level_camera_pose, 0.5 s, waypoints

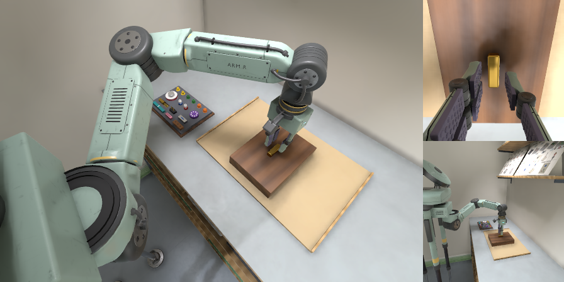R 174 489 339, 0 100 0, 66 0 -76, 28. Base. Camera 587, -3 81 58, 100 3 0
R544622335500600500566500424028 B500500500

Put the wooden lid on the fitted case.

R544630335500600500566500424028
